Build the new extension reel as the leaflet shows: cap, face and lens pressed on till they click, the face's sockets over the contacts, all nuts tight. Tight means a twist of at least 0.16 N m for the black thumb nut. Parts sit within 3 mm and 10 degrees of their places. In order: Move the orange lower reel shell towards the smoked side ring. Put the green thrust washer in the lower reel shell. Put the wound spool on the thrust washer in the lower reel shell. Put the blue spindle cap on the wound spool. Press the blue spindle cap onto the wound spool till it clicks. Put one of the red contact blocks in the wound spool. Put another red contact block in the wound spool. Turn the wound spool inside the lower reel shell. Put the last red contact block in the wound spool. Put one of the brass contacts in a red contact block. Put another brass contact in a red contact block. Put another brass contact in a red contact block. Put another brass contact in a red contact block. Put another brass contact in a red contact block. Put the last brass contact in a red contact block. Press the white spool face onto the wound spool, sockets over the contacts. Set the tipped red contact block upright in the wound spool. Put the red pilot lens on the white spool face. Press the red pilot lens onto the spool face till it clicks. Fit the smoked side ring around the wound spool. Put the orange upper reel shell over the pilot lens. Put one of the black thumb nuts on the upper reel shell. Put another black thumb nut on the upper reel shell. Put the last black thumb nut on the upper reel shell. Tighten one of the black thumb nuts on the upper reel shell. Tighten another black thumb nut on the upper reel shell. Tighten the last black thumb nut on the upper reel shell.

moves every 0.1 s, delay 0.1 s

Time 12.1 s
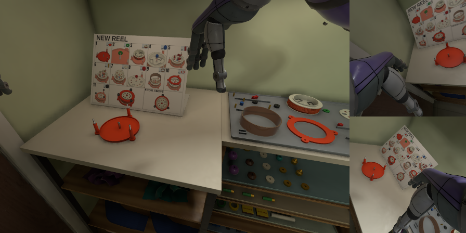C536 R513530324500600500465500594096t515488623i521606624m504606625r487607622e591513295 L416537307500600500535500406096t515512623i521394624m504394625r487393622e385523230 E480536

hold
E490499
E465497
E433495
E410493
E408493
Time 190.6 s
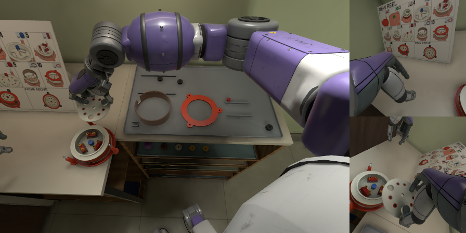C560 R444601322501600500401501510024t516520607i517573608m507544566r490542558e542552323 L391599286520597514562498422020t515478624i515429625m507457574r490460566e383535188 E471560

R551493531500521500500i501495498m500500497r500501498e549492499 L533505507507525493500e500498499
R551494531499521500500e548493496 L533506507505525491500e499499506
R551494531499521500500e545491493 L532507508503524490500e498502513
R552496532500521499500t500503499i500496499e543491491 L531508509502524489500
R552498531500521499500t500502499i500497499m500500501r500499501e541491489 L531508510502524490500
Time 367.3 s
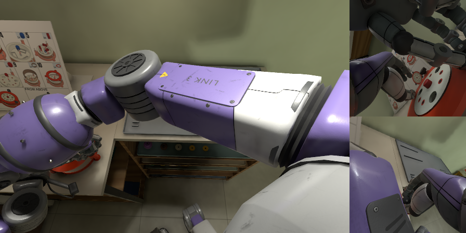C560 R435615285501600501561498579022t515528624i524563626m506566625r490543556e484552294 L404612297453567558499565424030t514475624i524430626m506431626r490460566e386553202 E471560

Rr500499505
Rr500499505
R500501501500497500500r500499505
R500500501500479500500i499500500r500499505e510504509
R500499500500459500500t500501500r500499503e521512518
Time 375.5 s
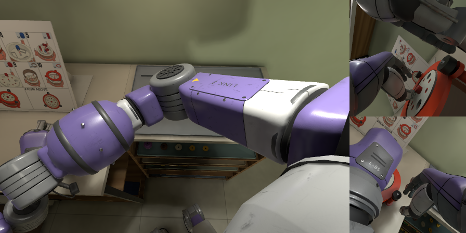C560 R435615285500600501491499600030t515524624i524569626m507569625r490540566e500565301 L403613297453567558499565424031t515476624i524430626m506430626r490460566e386553202 E471560

L500504500
L500506500
L500505500
L500504500
Lt502504501
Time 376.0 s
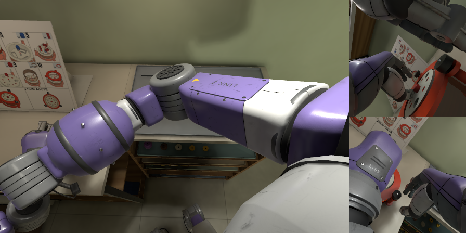C560 R435615285500600501491499600030t515524624i524569626m507569625r490540566e500565301 L404614297453567558499565424028t513473623i524430626m506430626r490460566e387554202 E471560

hold
R500499500i500501500m500501500 Lt503505502
R500495500 Lt504506502
R500490500500497500500
R500486500500487500500 Lt504507501
R499484501500477500500 Lt505508501
R497484504501474502500e514481523 Lt505509501
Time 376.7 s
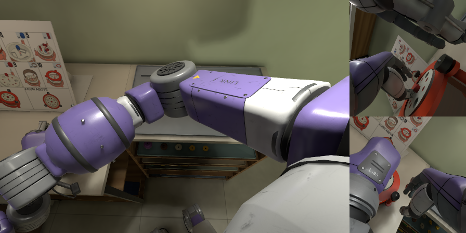C560 R435610285500600501480499598031t515524624i524570626m507570625r490540566e502562305 L404614297453567558499565424028t513473624i524430626m506430626r490460566e387554202 E471560

R493485508504477505500
R485490517508487513500 Lt505509501
R477495524512495521500 Lt506509501
R474498528512497524500e513501507 Lt506510501
R475500527511493524500e516501508
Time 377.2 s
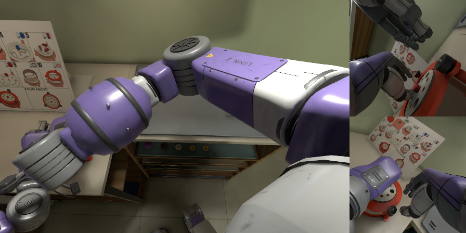C560 R427605292478597513457478588031t515524624i524570626m507570625r490540566e508557312 L403614297453567558499565424029t514474624i524430626m506430626r490460566e387554202 E471560

R477502527510487523500e521500511 L500500499t506510501
R479505525509482522500e526501511 L499494498499500499500t506510501
R482505522508480520500e526503509 L498483495495498496500
R485507519507480518500e523506505 L496476491491496492500
R491517512504487512500e513511499 L493480486486494488500t499499501
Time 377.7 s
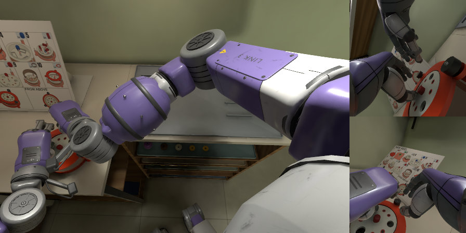C560 R415605305441579516449448569031t515524624i524570626m507570625r490540566e519558316 L403610295454571554502561421038t520483625i524430626m506430626r490460566e385549199 E471560

R495523507 L492489483483493485500t496494500
R497519502 L492496481481493483500t495493500
R498510501 L491497481482493482500t497495499
R500507501 L491498480483492481500
R500507501t500499500 L490500480483491480500
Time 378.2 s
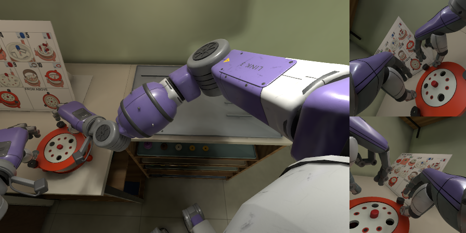C560 R412612307434574513448443563029t515526624i524570626m507570625r490540566e520562314 L399606285473593525526532409031t515477625i524430626m506430626r490460566e383537191 E471560

Rt499497501 L491502482484492479500
Rt498495501 L491505485486493480500
Rt498493501 L494512489491495487500
Rt497492501 L497518493495498494500
Rt497491501 L500515496
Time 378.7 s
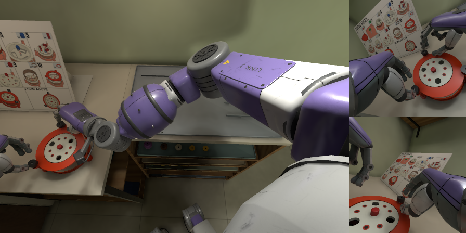C560 R412613308434574513448443563026t517529623i524570626m507570625r490540566e520563314 L397609277500600502541502409031t515476624i524430626m506430626r490460566e383533188 E471560

Rt497490502
Rt496489502
Rt496488502
L500500501500495500500e499499504
Rt496487501 L500498501500476501500e498504517
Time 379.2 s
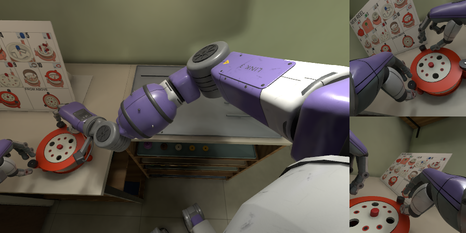C560 R412613308434574513448443563027t516528624i524570626m507570625r490540566e520563314 L397612276500600501543500410031t515476624i524430626m506430626r490460566e383534188 E471560

Rt496486501 L500496502500457501500
Rt496486501 L501497503500447501500
Rt495485502 L500499502500446501500e501517550
L500502501500445501500
Rt495484501 L500504501499446501500
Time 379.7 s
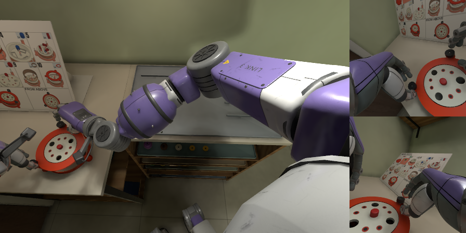C560 R412612308434574513448442563028t516527624i524570626m507570625r490540566e520563314 L397611277499600501596501473031t515476624i524430626m506430626r490460566e383541208 E471560

R501505500t495484501 L500506501499445500500e513521546
Rt495483501 L500506501499446500500e514519540
L500506501499445501500e515517535
Rt495483501 L500506500499450500500e513510529
Rt495482501 L500503501499468500500e507502518
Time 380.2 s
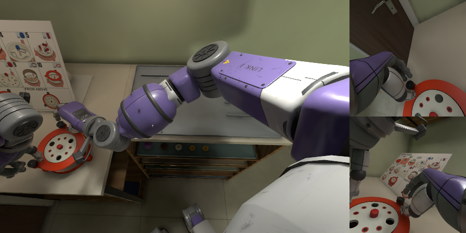C560 R412612308434574513448442563029t516526624i524570626m507570625r490540566e520563314 L397614277499600499578501562031t515476624i524430626m506430626r490460566e389550227 E471560

hold
Rt494482501
Rt494481501
Lt500497500i500505500m500504500
Rt494481501 Lt500496500i500507500m500506500
Lt500496500i499507500m500506500
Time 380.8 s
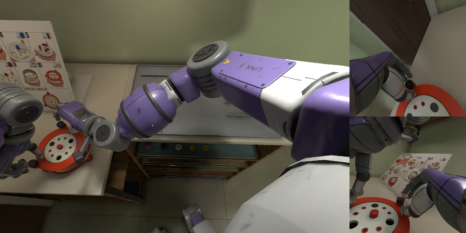C560 R412612308434574513449442563030t515525624i524570626m507570625r490540566e520562314 L397614277499600498572501570027t515475624i524433626m506433626r490460566e390549229 E471560

Rt494480500 Lt500496500m500505499
Lt500496500
Lt500498500i500502499m500501500
Lt500496499i500505499m500503499r500500499
Rt494480501 Lt501491497i499507498m500505498r500500497
L500500500500505500500t501487496i499508497m500507497
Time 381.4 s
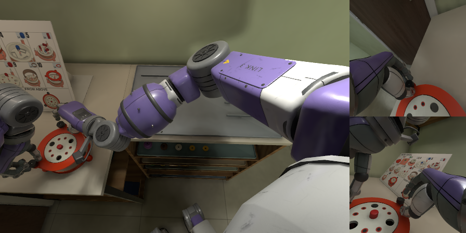C560 R412612308434574513449442563031t515525624i524570626m507570625r490540566e520562314 L397614277499600498572501570016t516470624i524439626m506438625r490460565e390549229 E471560

L500500500500524500500r500500497
L500500500501545500500t501487497i499509498m500507498r500500497
L500500500501556500500e486482470
L500500499500558500500t501487496r500500497
L500500500500557500500t500488497i498507498m499505498
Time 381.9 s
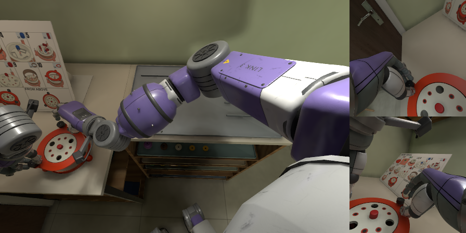C560 R412612308433574513449442563031t515524624i524570626m507570625r490540566e520563314 L397615277499600500600501505015t516470624i524440626m507440625r490460560e385543218 E471560

R502507499500500499500 L500500499500558500500t500491497i499505498m499503498r500499497e489481451
L500500499500557499500t499494498i499504498m500502499
L500500499500558499500t499496499m500501500r500499499
L499500499501558499500t499495499r500499500e501481453
R501507500 L499500499501555499500t500490497i499507498m500504498
